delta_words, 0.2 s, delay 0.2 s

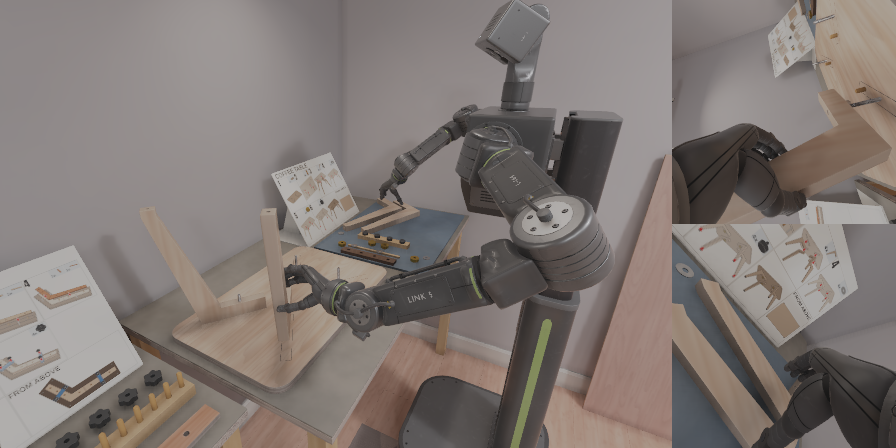R 222 489 1396, 25 94 24, -69 0 72, 81, tips 13 -10 103, 18 89 104, 3 90 105, -11 90 102, -24 88 86. L -110 411 602, -93 38 5, 8 32 -94, 43, tips 13 -12 104, 18 -67 105, 4 -67 105, -10 -67 102, -23 -74 92. Base. Camera 605, 0 39 92, 100 1 0

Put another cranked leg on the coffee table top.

R right 0i500500500m500500500r500500500 L right 1 down 7 tipaway 0 close 15t500470492i499516497m499510498r500505499l500500500 B500500500
